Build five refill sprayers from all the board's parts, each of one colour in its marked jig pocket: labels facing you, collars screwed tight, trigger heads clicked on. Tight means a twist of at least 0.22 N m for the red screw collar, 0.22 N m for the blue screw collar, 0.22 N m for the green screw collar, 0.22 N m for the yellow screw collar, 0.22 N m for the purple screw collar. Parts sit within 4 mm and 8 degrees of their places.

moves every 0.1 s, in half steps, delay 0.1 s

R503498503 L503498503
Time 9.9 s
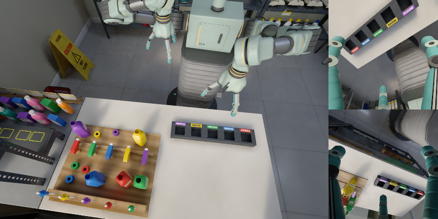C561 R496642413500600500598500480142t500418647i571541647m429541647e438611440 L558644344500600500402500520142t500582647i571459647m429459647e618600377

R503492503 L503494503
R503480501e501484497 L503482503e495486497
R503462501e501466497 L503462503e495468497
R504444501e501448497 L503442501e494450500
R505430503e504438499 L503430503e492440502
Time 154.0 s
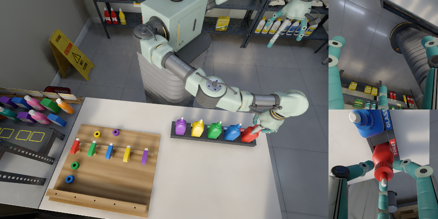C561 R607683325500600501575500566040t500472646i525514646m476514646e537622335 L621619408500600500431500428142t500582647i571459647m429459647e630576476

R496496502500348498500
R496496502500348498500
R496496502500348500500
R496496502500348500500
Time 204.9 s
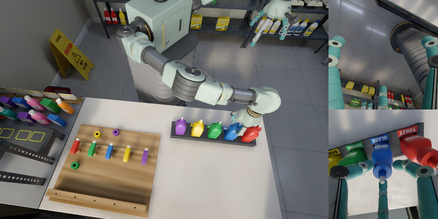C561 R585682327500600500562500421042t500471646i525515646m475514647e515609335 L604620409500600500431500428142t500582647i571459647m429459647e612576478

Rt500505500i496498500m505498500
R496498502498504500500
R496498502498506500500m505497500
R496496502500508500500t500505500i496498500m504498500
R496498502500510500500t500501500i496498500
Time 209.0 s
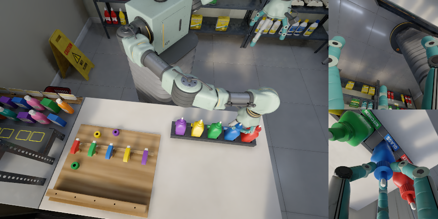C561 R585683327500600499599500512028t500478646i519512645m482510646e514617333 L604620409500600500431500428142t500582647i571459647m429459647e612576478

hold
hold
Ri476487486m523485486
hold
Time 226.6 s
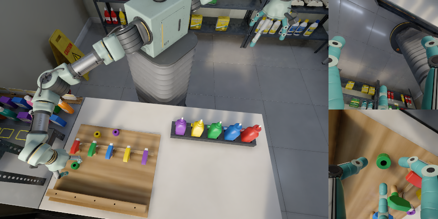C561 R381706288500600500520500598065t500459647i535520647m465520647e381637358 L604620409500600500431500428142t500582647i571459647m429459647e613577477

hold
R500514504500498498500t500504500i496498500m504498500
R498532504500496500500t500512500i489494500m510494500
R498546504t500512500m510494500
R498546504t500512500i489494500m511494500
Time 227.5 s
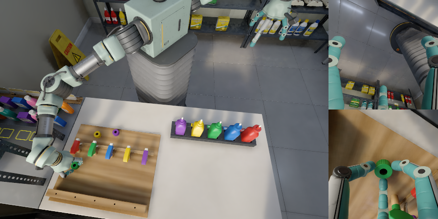C561 R381716288500600500519500598035t500475646i522513647m478513646e382641357 L604620409500600500431500428142t500582647i571459647m429459647e613577477

Rt500509497i489493495m511494495
R500500504t500514493i482489490m518490490
Rt500515493i481489490m519490490
Rm518490491
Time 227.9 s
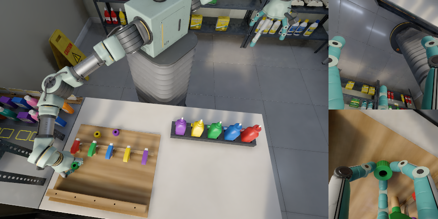C561 R381717288500600500518500598029t500477646i520511646m480511645e383642357 L604620409500600500431500428142t500582647i571459647m429459647e613577477

R500498504
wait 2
R502464504500498498500
R508426504500494498500
R530386502500482500500e486454506
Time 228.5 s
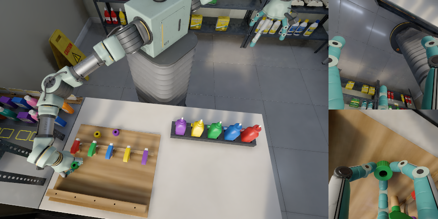C561 R381715288501600500518500598029t500478645i519511645m481511645e382642357 L604620409500600500431500428142t500582647i571459647m429459647e613577477

R558368507500466500500
R600378507500444500500
R634400510500424500500
R660432510500408500500e516470468
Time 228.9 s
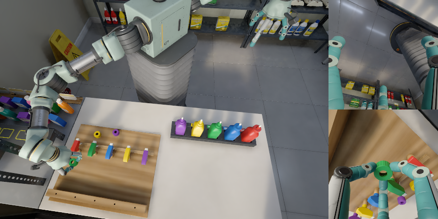C561 R391695289501600500498500600029t500478645i519511645m481511645e380634359 L604620409500600500431500428142t500582647i571459647m429459647e613577477

R670454512500402500500
R674466512500398500500
R676470515500398500500
R676472519500398498500
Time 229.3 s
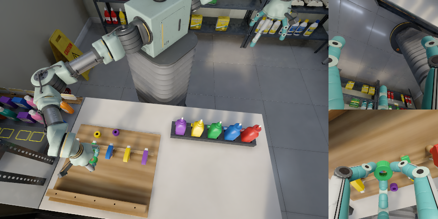C561 R419688290500600500446500584029t500478645i519511645m481511645e383629353 L604620409500600500431500428142t500582647i571459647m429459647e613577477

R676472523500398498500
R676470528500398498500
R676470532500396498500
R674470536500396500500i481491490
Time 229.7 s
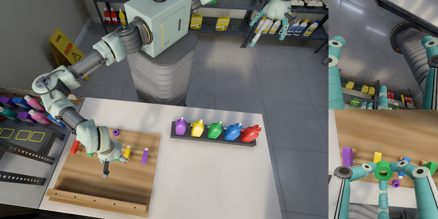C561 R447684293500600500408500540029t500478645i519511645m481511645e392623341 L604620409500600500431500428142t500582647i571459647m429459647e613577477

R671472540500396500500
R671472544500396500500e617464424
R669472548500398498500e623460430
R669470550500398498500
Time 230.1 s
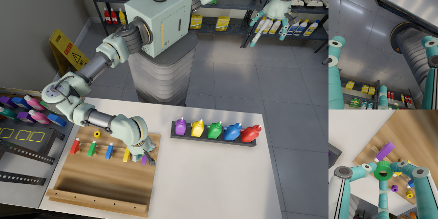C561 R476680299500600500402500482029t500478645i519512645m480511645e408619328 L604620409500600500431500428142t500582647i571459647m429459647e613576477

R669470552500398498500
R669470556500396500500
R669470558500396500500
R667472560500398500500
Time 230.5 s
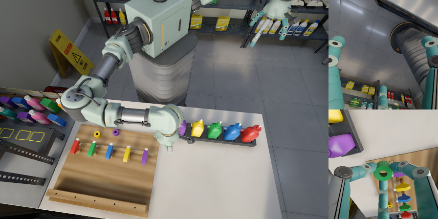C561 R503675307500600500428500431029t500478645i519512645m480511645e431612318 L604620409500600500431500428142t500582647i571459647m429459647e612577477

R665472562500398498500
R665472562500398498500
R663470562500398498500
R659472562500402498500
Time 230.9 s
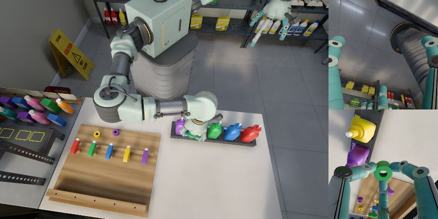C561 R531671316500600500478500403029t500478645i519512645m480511645e457606315 L604620409500600500431500428142t500582647i571459647m429459647e612577477

R647474560500408498500
R621478552500424498500
R591482541500442498500
R554488525500464498500
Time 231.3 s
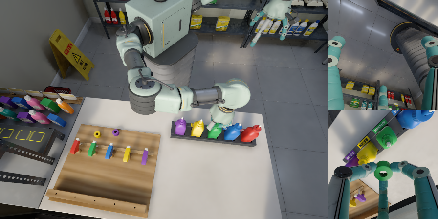C561 R554668325500600500527500404029t500478645i519512645m480511645e482602319 L604620409500600500431500428142t500582647i571459647m429459647e612576477

hold
R506496504
Ri482489491
hold
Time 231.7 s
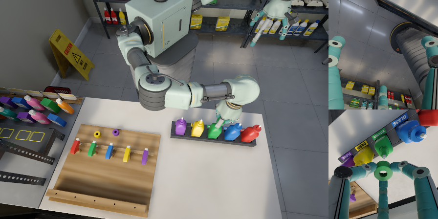C561 R560667327501600500538500407029t500478645i519512645m480511645e489601321 L604620409500600500431500428142t500582647i571459647m429459647e612576478

hold
hold
hold
R494498500
hold
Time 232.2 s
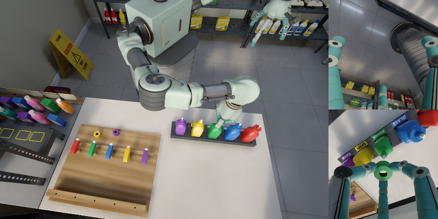C561 R560667327501600500538500407029t500478645i519511645m480511645e489601321 L604620409500600500431500428142t500582647i571459647m429459647e612577478

hold
hold
hold
R506504508500480500500
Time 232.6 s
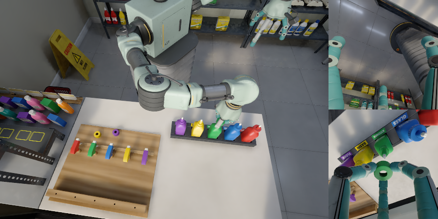C561 R559667327501600500538500407029t500478645i519511645m480511645e488601321 L604620409500600500431500428142t500582647i571459647m429459647e612577478

R514512516498464502500
R518526520498456502500
R514538518498462502500
R508546512500474500500
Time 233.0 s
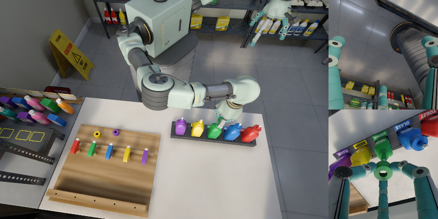C561 R561669329500600500553500415029t500478645i519511645m480511645e491601322 L604620409500600500431500428142t500582647i571459647m429459647e612577478

R502550506
R498544502
R498536502
R496522502
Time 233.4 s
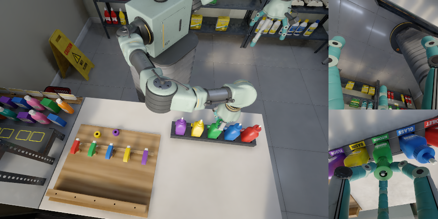C561 R562677330500600500560500420029t500478645i519511645m480511645e493605322 L604620409500600500431500428142t500582647i571459647m429459647e612577478

R498510502
hold
hold
hold
R498500502500502500500t500517492i477487487m523488488
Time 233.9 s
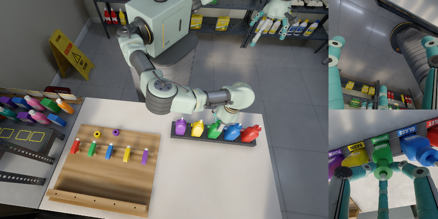C561 R562680330500600500560500420029t500478645i519511645m480511645e493607322 L604620409500600500431500428142t500582647i571459647m429459647e612576478

R498504502500506500500t500518491i476487485m524487486
R498506502500516500500
R498504502500530500500t500519491i475487485
R498500502500552500500
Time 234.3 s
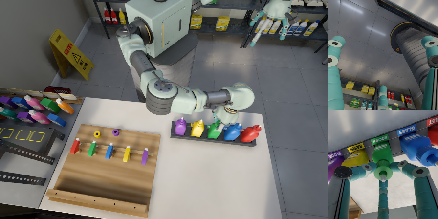C561 R562681330500600500554500416028t500478645i519511645m481511645e493608322 L604620409500600500431500428142t500582647i571459647m429459647e612577478

R496498502500578500500
R496498500500598500500
R496500500500610500500
R496502502500614500500
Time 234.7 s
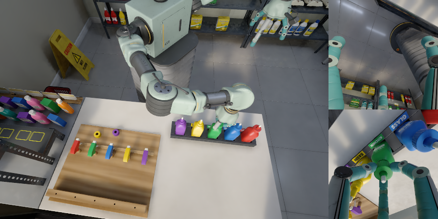C561 R562681330500600500517500401028t500478645i519511645m481512645e493609321 L604620409500600500431500428142t500582647i571459647m429459647e612577478

R498502502498616500500
R498502502498616500500
R498502502498616500500
R496502502500616500500
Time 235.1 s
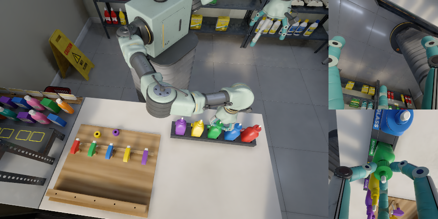C561 R562681330500600500454500411028t500478645i519511645m481512645e493612321 L604620409500600500431500428142t500582647i571459647m429459647e612577478

R496502500500616500500
R496502500500616500500
R498502502500616500500
R496502502500616500500
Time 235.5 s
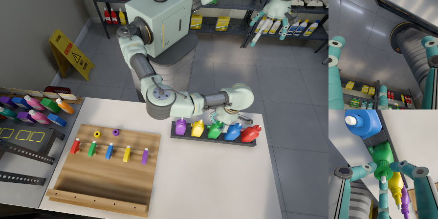C561 R562681330500600500410500457028t500478645i519511645m481512645e493614321 L604620409500600500431500428142t500582647i571459647m429459647e612577478

R496500502500616500500
R496500502500616500500
R498502502500616500500
R498502502498616500500
